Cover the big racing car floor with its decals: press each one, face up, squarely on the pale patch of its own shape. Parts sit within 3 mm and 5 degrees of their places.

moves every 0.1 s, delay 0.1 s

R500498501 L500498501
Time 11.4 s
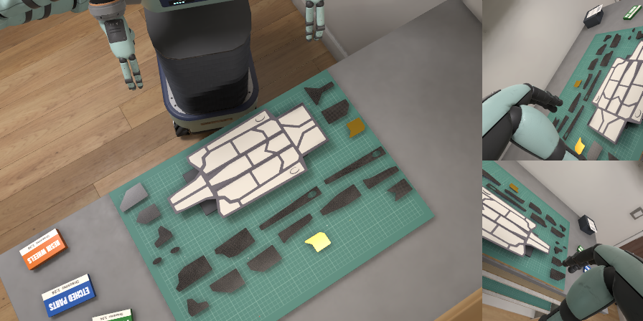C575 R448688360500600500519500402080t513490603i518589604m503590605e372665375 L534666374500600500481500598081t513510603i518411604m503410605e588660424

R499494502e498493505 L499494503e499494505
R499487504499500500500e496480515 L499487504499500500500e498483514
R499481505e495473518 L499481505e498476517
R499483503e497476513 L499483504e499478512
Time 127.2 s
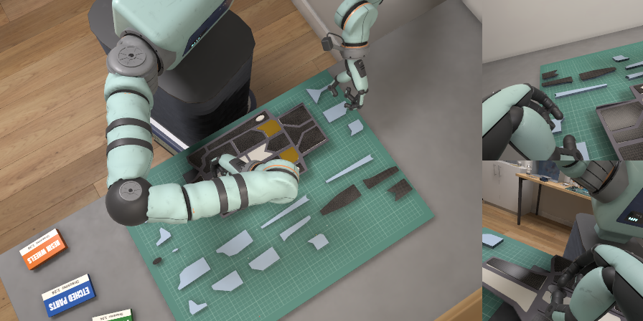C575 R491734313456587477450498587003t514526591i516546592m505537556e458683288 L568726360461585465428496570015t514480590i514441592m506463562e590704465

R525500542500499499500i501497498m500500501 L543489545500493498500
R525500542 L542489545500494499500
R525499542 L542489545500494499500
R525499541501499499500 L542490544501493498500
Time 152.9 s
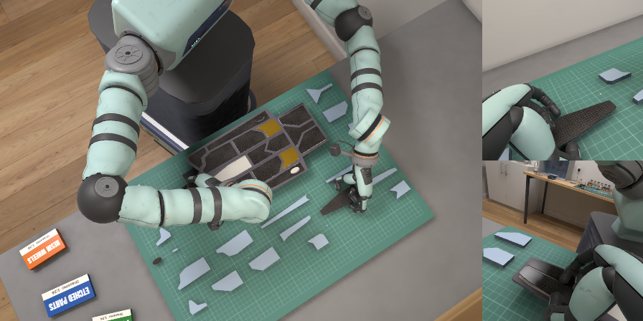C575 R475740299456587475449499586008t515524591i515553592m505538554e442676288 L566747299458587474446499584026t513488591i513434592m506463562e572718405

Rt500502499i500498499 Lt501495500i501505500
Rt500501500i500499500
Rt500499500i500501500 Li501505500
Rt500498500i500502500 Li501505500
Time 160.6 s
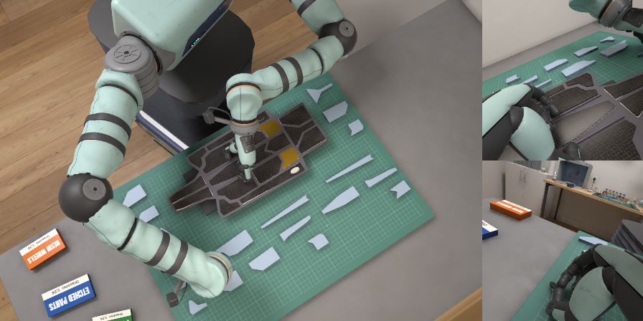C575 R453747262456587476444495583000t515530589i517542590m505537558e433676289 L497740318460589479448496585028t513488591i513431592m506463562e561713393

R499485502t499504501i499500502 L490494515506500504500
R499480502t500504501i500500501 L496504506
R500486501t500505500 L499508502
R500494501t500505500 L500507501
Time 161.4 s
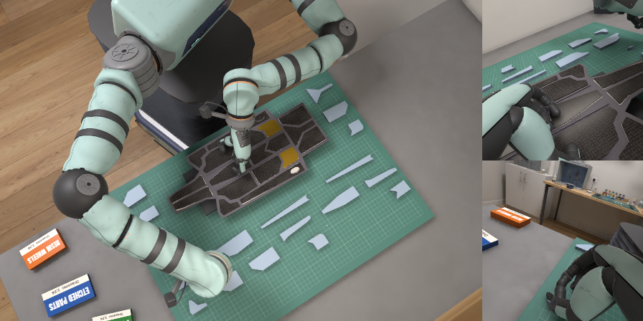C575 R453741262456587475444495583000t515534590i516542591m506537560e432673290 L494740322457589484448490585026t513488591i513434591m506463562e560713392

Rm500500497
hold
Rt500501499i500498499m500500497 L500500501i499499501
L500503501
Rm500500499 L500504502
Rm500500501 L500504502i499498501
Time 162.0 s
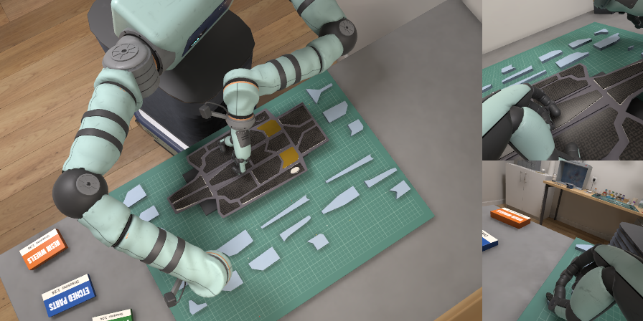C575 R453741263456587475444495583000t514533590i516542591m506537556e432673290 L495741322457589484448490585026t513488591i514435591m506463562e560713393

L500497502
L500487502
L499484501i499498502
Ri500499499 L499490501i500501500
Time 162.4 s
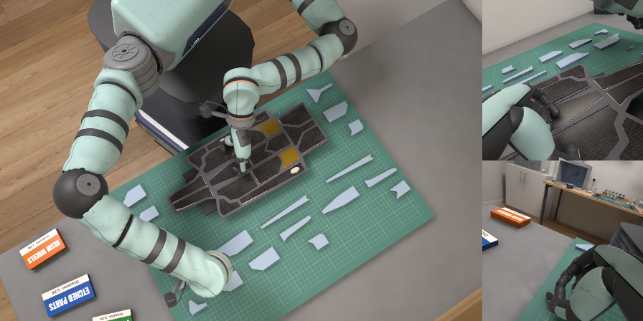C575 R453741262456586475444495583000t514533590i516542591m506537557e432673290 L495738322457589484448490585027t513488591i513433592m506463562e560711392

hold
hold
L502498503
Rt500500499i500500499m500500501 L510494508500499500500
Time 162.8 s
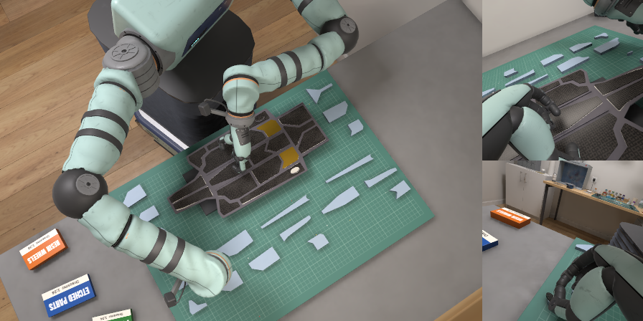C575 R453741263456587475444495583000t514533590i516543591m506537557e432673290 L495737322457589484448490585026t513488591i513434592m506463562e561710392

Rt500495500i499507500m500500502 L520489516500497500500
Rt500489501i499513500m500500505 L536491527499496500500
Rt500489501i498514501 L549495536498495500500
L555494541499494500500
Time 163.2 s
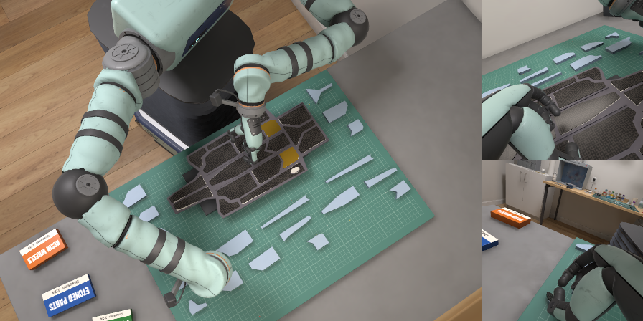C575 R453741262456587476444495583005t514526590i515552591m506537561e432673290 L507734330458589481444491582026t513488591i513434592m506463562e573710404

L556491542499493500500
Ri500501500 L555490541499493499500e532500560
L556490540499493499500e525500563
Ri500499500 L559490535499493499500e519499565
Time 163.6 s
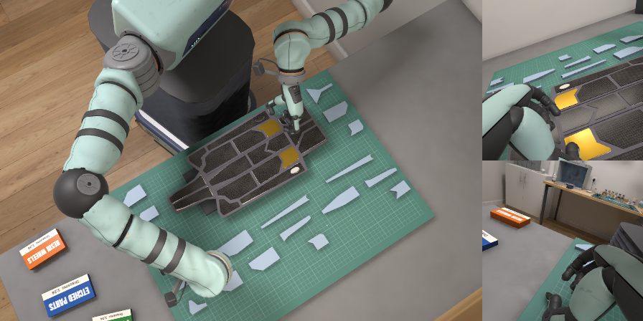C575 R453741263456587476444495583013t514521591i514558592m506537562e432673290 L531730347460588474436493576026t513488591i513434592m506463562e588709430

L562489531499494499500e513498565
L563490533499494500500e506497567
L562490538499493500500e500494568
L557489544499493499500e493490569
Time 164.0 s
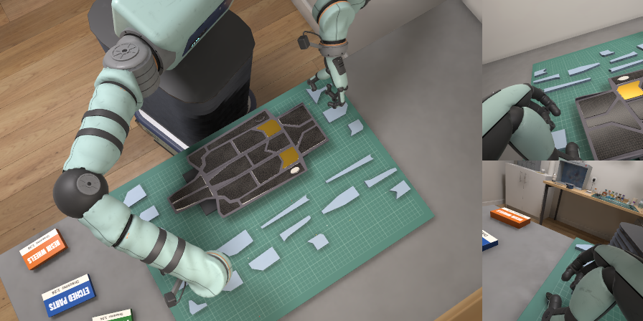C575 R453741262456587476444495583013t514521591i514557592m506537562e432673290 L558726362463587468429495570026t513488591i513434592m506463562e591707460

L552490547499493499500
L549490548499493499500
R499499501 L547490547499494499500
L550489544499494499500
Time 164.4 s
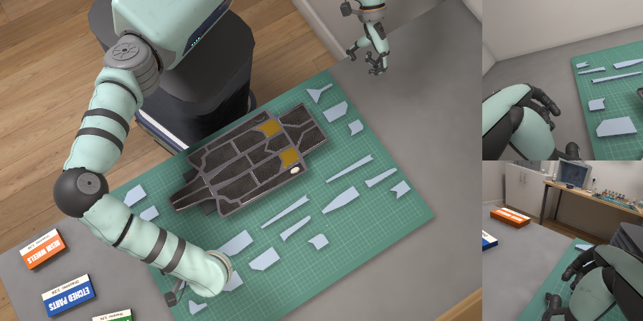C575 R453741263456586475444495583013t514521591i514557592m506537562e432673290 L581722382467587463422497562026t513488591i513434592m506463562e582697489

L552490540499493499500
L547491534499494499500
L537493528499495499500
L523495518
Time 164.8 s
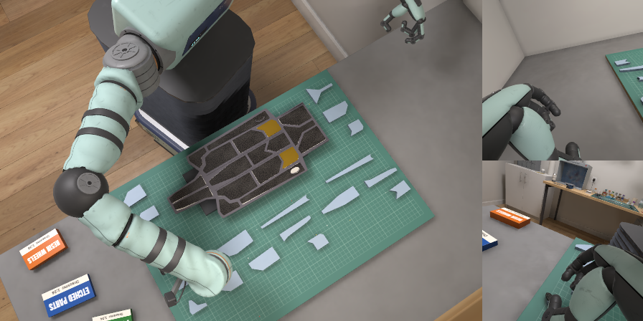C575 R453741263456586475444495583013t514521591i514557592m506537562e432673290 L603718398471586458417499555026t513488591i513434592m506463562e572684501

L511497510500499499500
L504498505
hold
hold
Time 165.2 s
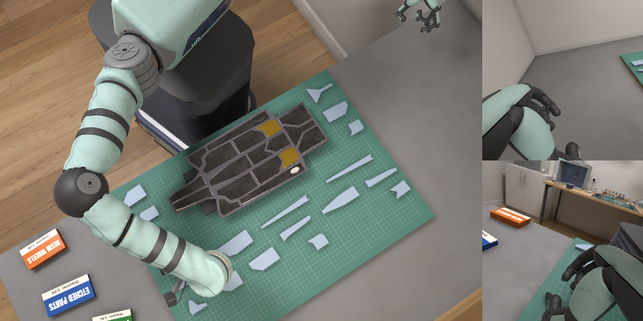C575 R453741263456586475444495583013t514521591i514557592m506537562e432673290 L608718401473586458416500554026t513488591i513434592m506463562e571682501

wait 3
L497499502
R499499500
hold
hold
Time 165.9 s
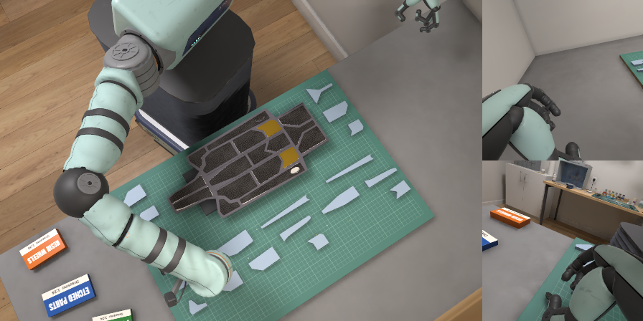C575 R453741263456586475444495583013t514521591i514557592m506537562e433673290 L607718401473587458416500554026t513488591i513434592m506463562e570682501

hold
R504498504
R509498506
R513497508
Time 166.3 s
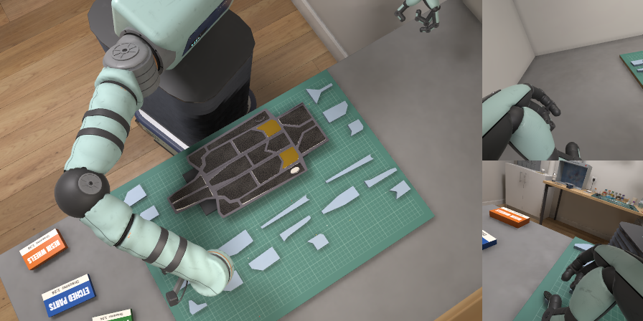C575 R455741264456586475444496583013t514521591i514557592m506537562e434673289 L607718401473587458416500554026t513488591i513434592m506463562e570682501

R515497509
R510498507
R505498504
hold
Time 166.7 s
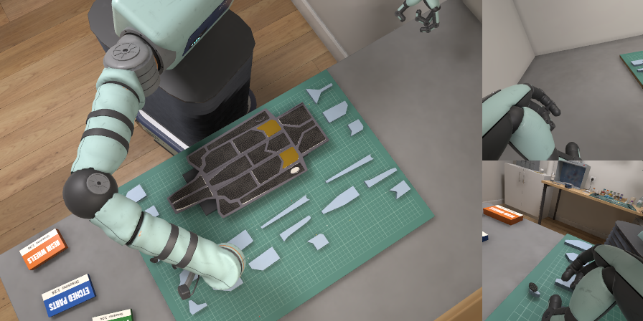C575 R460741266456586475444495583013t514521591i514557592m506537562e437673289 L607718401473587458416500554026t513488591i513434592m506463562e570682501

hold
R499499501
hold
R499498501500501499500
R496497499500507496500
R493497497500516491500
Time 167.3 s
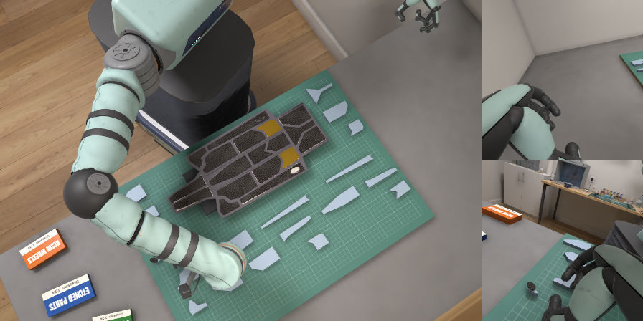C575 R460740266457587476446496584013t514521591i514557592m506537562e435674289 L607718401473586458416500554026t513488591i513434592m506463562e570682501

R488498495499527484500
R483498494498536479500
R480498493495540478500
R481499494491540479500
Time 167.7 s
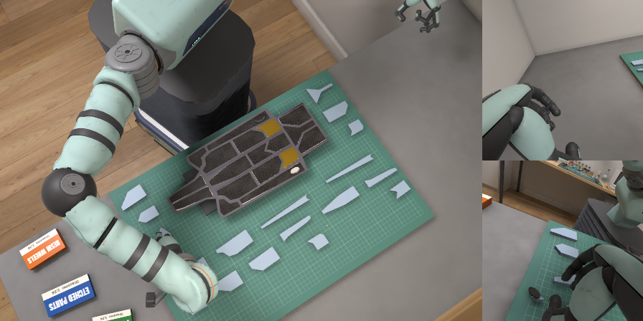C575 R455740264473596490488507599013t514521591i514557592m506537562e417678292 L607718401473586458416500554026t513488591i513434592m506463562e570681501

R485501496490534483500
R488503497490527487500
R493506498493518492500
R496507500497509496500
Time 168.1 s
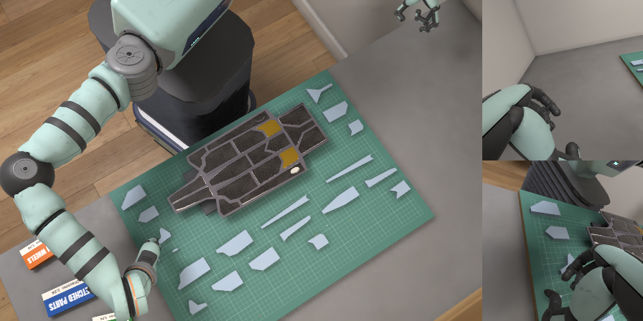C575 R449742262490598485538518591013t514521591i514557592m506537562e402679300 L607718401473587458416500554026t513488591i513434592m506463562e570682501

R498504500499503499500
hold
hold
hold
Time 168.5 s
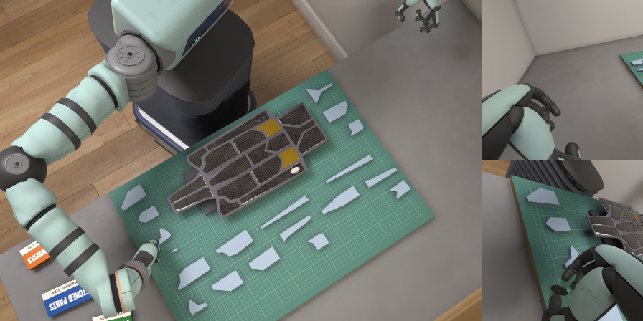C575 R449744262491598484542519589013t514521591i514557592m506537562e401679301 L607718401473587458416500554026t513488591i513434592m506463562e570682501

R502501504498499501500t500504500i500498500
R505505507t500503499i500497499m500500499
R505506505498499501500t500502500i500498500m499500500
R504506503i500499500
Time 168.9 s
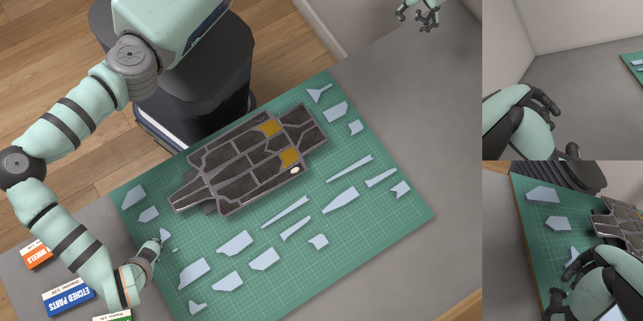C575 R451746263490598481541521589009t514524590i515555591m505537562e401679301 L607718401473587458416500554026t513488591i513434592m506463562e570682501

R503504501500500500500t500502499i500497499m500500499
R502503499t500501500i500499500m500500501
Rt500501499i500498499m501500500
Rt500502499i500497499m500500498
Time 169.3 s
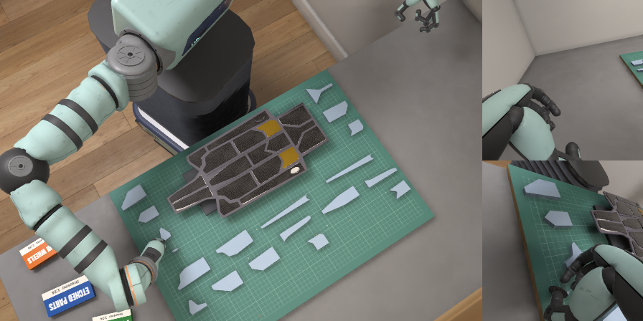C575 R452748263490598481541521589007t514525590i515553591m505536562e402679300 L607718401473587458416500554026t513488591i513434592m506463562e570682501

Rt500503499
Rt500500501i500501501m500500501
hold
hold
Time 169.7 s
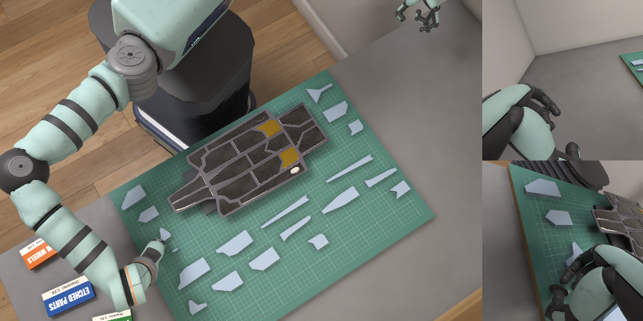C575 R452748263490598481541521589005t514526590i515552591m505536562e402679300 L607718401473587458416500554026t513488591i513434592m506463562e570682501

hold
R499498501
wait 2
Rt500502500i500498500
Rt500505500i500495500
hold
Ri500495500
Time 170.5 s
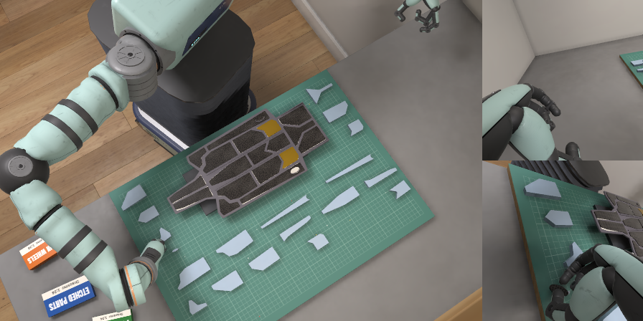C575 R452748263490598481541521589001t514529591i515549592m505536562e402679300 L607718401473587458416500554026t513488591i513434592m506463562e570682501

Rt500498499i500499499
Rt501501498i501497498m500500499
Rt501503498i501497498m500500497
R499496501i501497499
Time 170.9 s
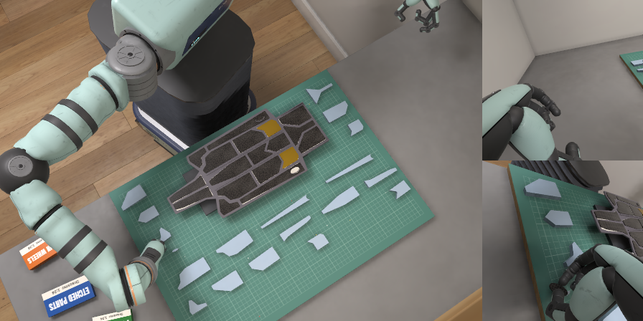C575 R452748263490598481541521589002t515528590i516548591m506537561e402679300 L607718401473587458416500554026t513488591i513434592m506463562e570682501

R499492502m500500497
R499484502t500504498m500500497
R499478502i500496498
R499484501m500500497
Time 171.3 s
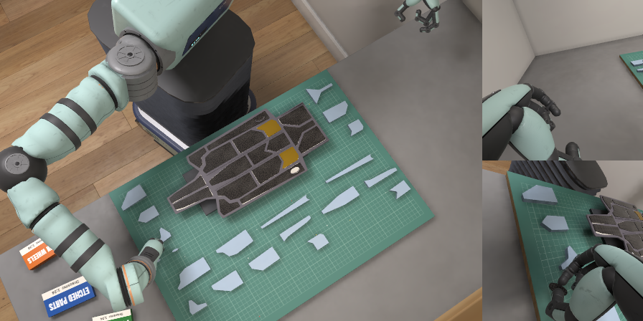C575 R451742263490598481541521589001t515528590i516548592m506537557e401679301 L607718401473587458416500554026t513488591i513434592m506463562e570682501

R499494501
hold
hold
R509488506501497501500
R520478514503494503500t500503499m500501500
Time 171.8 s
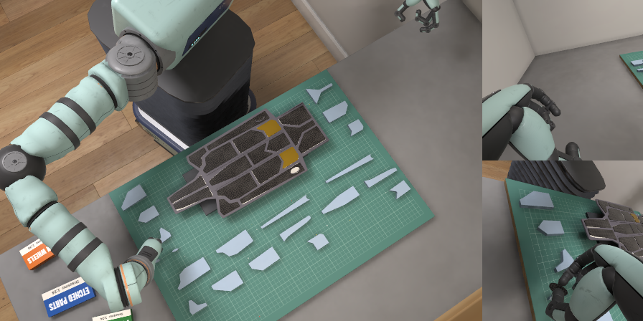C575 R452740263490598481540521589001t515528590i515548592m506537555e401678301 L607718401473587458416500554026t513488591i513434592m506463562e570682501

R535481523505490505500i501497499
R548489530506486506500
R554495533507484507500e548493479
R554498534506483507500m500500501e554491481
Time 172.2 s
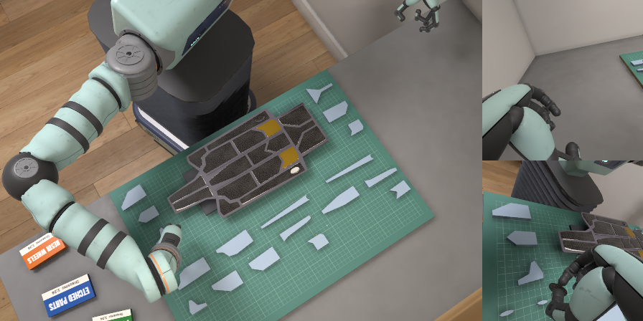C575 R469734274485598486523517596002t515528591i516548592m506537555e415676294 L607718401473587458416500554026t513488591i513434592m506463562e570682501

R553498534505483507500
R553499534505483508500
R553499534505484509500
R554499534504483508500
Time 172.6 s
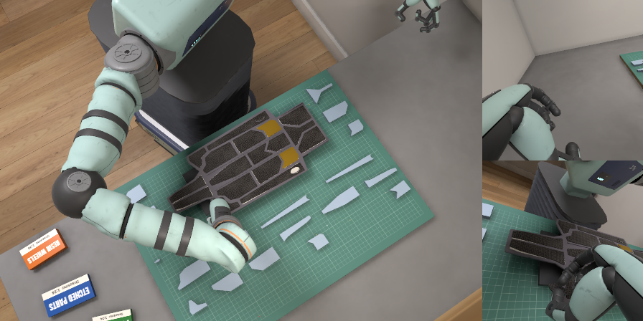C575 R492734289475596489495510599002t515528591i516548592m506537556e443674289 L607718401473587458416500554026t513488591i513434592m506463562e570682501

R553499534504483508500
R553499535503483509500e579501519
R553499535502483509500
R551500533501483508500
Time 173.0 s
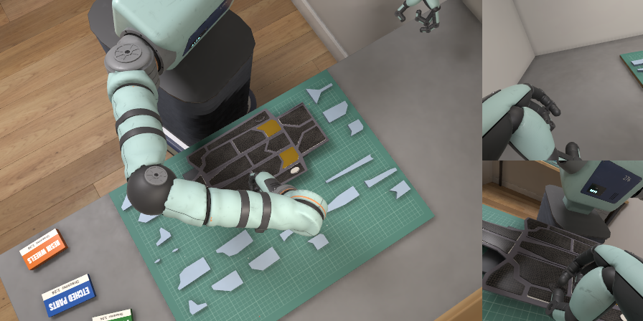C575 R516734304464592486468502595002t515528591i516548592m506537556e476674296 L607718401473587458416500554026t513488591i513434592m506463562e570681501

R545502529500485507500
R536504523500488506500
R522506515500492503500
R510506507500495501500
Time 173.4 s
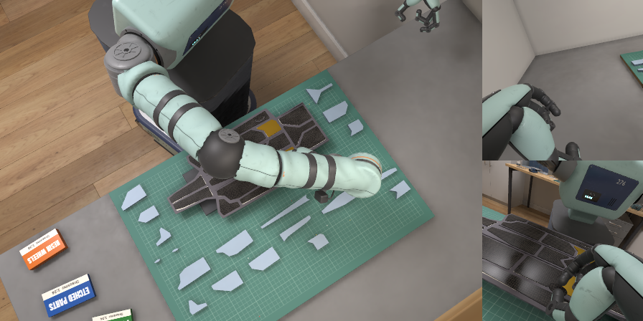C575 R535736316458588479450497586002t515528591i516548592m506537556e499678312 L608718401473586458416500554026t513488591i513434592m506463562e570681501

R502504502
hold
hold
hold
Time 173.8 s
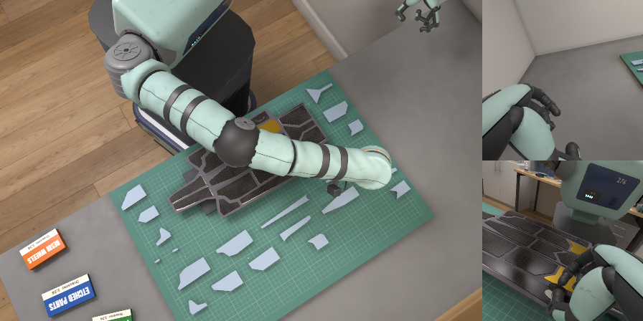C575 R536737317458588477447497585002t515528591i516548592m506537556e501679314 L607718401473586458416500554026t513488591i513434592m506463562e570681501

hold
R497499500
R496499499
hold
hold
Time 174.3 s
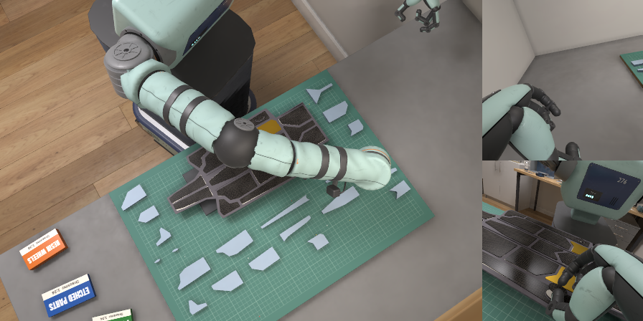C575 R536737316458588477447497585002t515528591i516548592m506537556e500679314 L607718401473586458416500554026t513488591i513434592m506463562e570681501

hold
R497503501
R497506501
R497506500
R498504500
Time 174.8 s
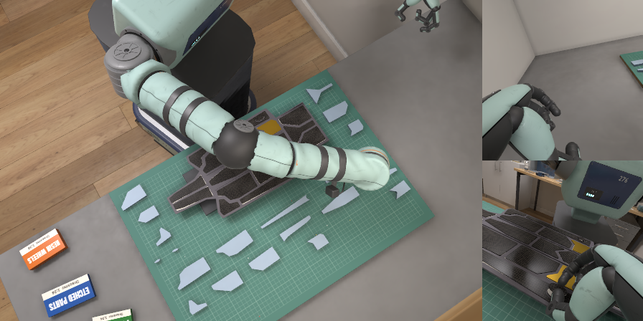C575 R536739316458588477447497585002t515528591i516548592m506537556e500680313 L608718401473586458416500554026t513488591i513434592m506463562e570681501

hold
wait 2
Rt500501499i500499499
Rt500499500i500499500
Ri500501500
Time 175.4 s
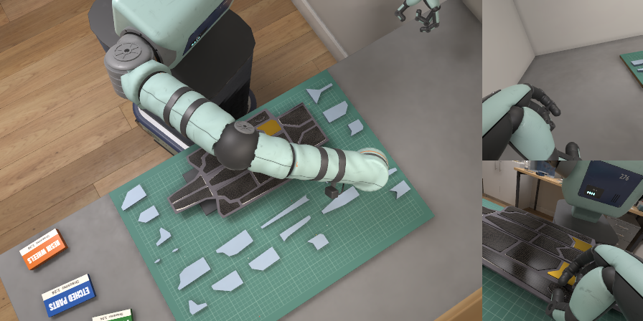C575 R536740316458588477447497585002t515528590i516548592m506537556e500681313 L607718401473586458416500554026t513488591i513434592m506463562e570681501

Rt500498500i500502500
Rt500496500i500506500m500500501
Rt500496500i499507500m500499503
Ri499505500m500499504
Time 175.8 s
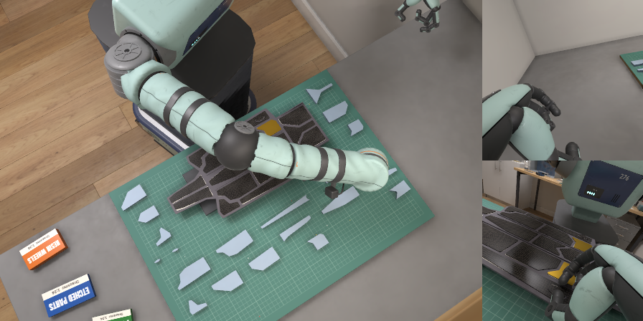C575 R536740316458588477447497585006t515525590i516552592m506537556e500681313 L608718401473586458416500554026t513488591i513434592m506463562e570681501

Rm500500504
R499496498496500497500m500500503
R503489492490500494500m500500502
R503490491490500493500
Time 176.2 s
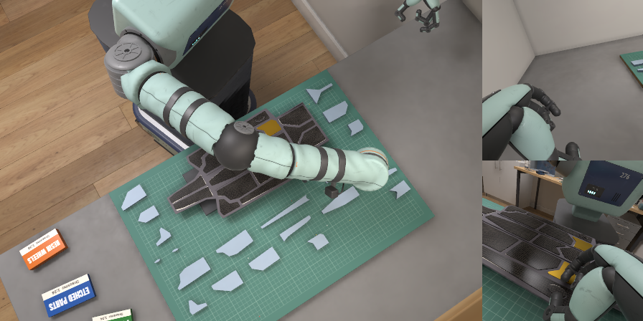C575 R537739315460588473447502585010t515524590i515555592m506537561e499679313 L608718401473586458416500554026t513488591i513434592m506463562e570681501

R500500495494500496500m500500501
R499508499
R499509500
R498506501
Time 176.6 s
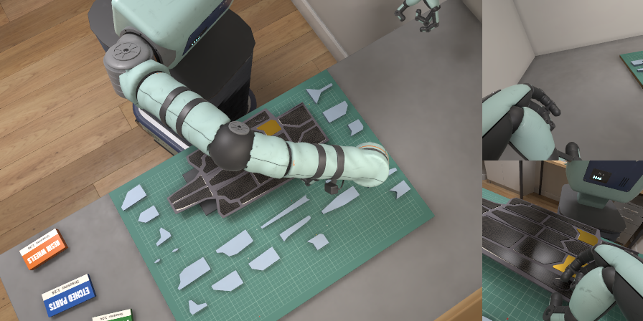C575 R538740313464587466448511584010t515523590i515555592m506537562e499679312 L607718401473586458416500554026t513488591i513434592m506463562e570682501

R498503500
R498497499i499501501
R498487499500500500500i499502502
R493481497500498500500
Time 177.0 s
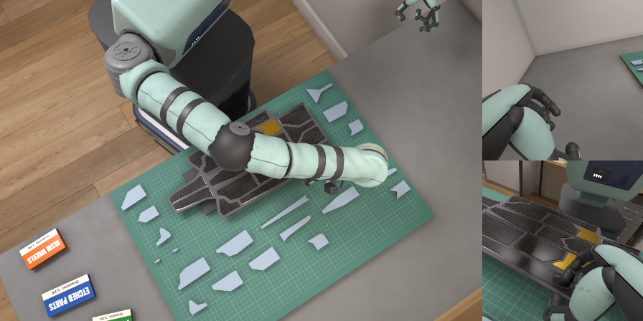C575 R538740313464587467448511584009t515523590i515555591m506537562e498678312 L607718401473586458416500554026t513488591i513434592m506463562e570682501

R483483493501494501500
R468487485502487502500
R452489475502479503500i500500499
R443489469502474504500
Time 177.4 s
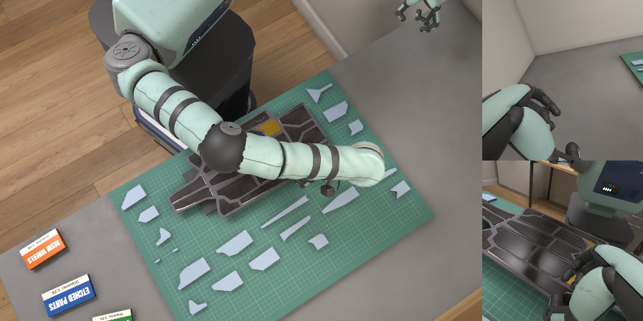C575 R528733308468587463436509576010t515523590i514556592m506537562e489669306 L608718401473586458416500554026t513488591i513434592m506463562e570681501

R440487468502473505500
R444486471501476505500
R453487476501479504500
R466491482501484503500
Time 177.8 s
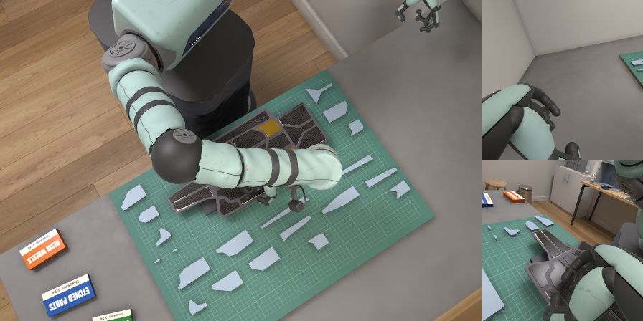C575 R505728294479587455412503547010t515523590i515556591m506537562e469657301 L607718401473586458416500554026t513488591i513434592m506463562e570682501

R480495490500491502500
R491497495
R496498498500499501500
hold
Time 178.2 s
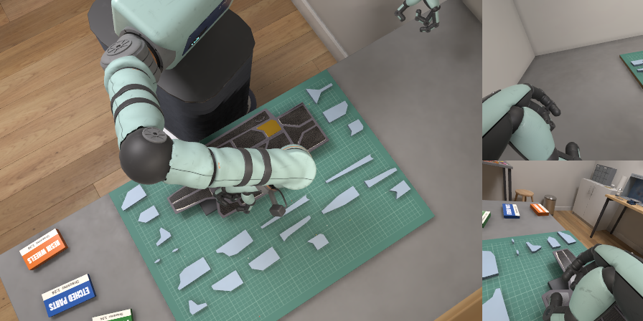C575 R498727290483587453407501536010t515523590i515556591m506537562e465655301 L607718401473586458416500554026t513488591i513434592m506463562e570682501

hold
hold
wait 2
R500499500
hold
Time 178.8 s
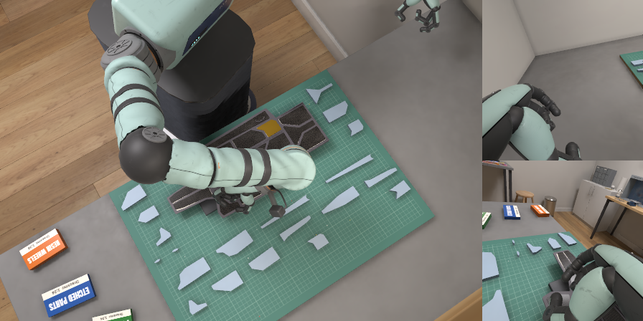C575 R498727290482587453407500536010t515523590i515556591m506537562e465655301 L607718401473586458416500554026t513488591i513434592m506463562e570682501

hold
hold
R489497493
R477496484
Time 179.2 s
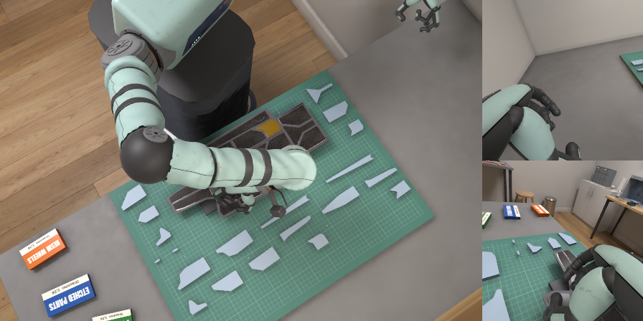C575 R496726289482587453407500536010t515523590i515556591m506537562e463655300 L608718401473586458416500554026t513488591i513434592m506463562e570682501

R461494472e463504489
R448492462e447510486
R442492458e442513489
R442492459e445513495
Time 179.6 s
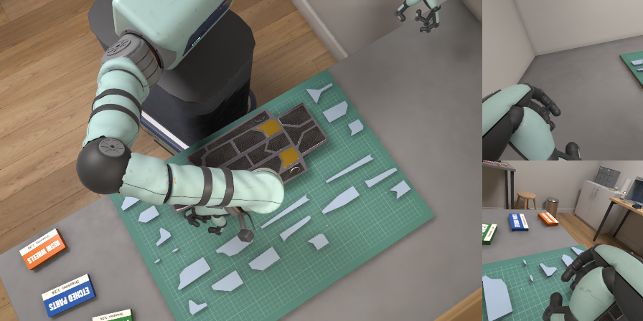C575 R476724274483587454407501535010t515523590i515556591m506537562e441658296 L607718401473586458416500554026t513488591i513434592m506463562e570681501

R450492465e455512499
R460493472e467511501
R474495482e481507501
R486497491
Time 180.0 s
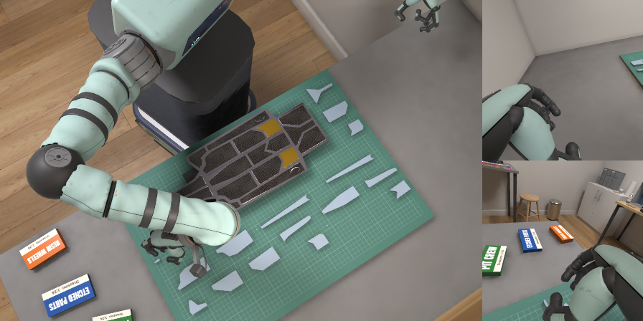C575 R459722261483587454407501535010t515523590i515556591m506537562e424663296 L607718401473586458416500554026t513488591i513434592m506463562e570682501

R494497497
hold
hold
hold
hold
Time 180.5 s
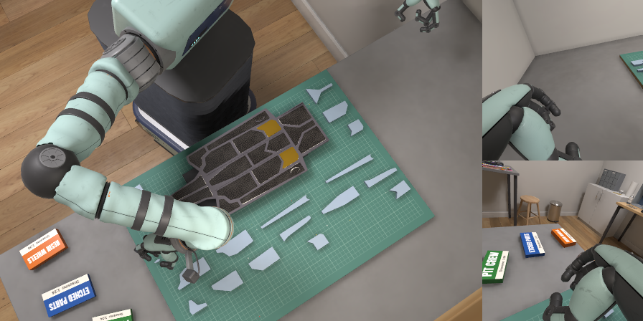C575 R458722260483587453407500536010t515523590i515556591m506537562e423663296 L607718401473587458416500554026t513488591i513434592m506463562e570682501

hold
R499497501
hold
hold
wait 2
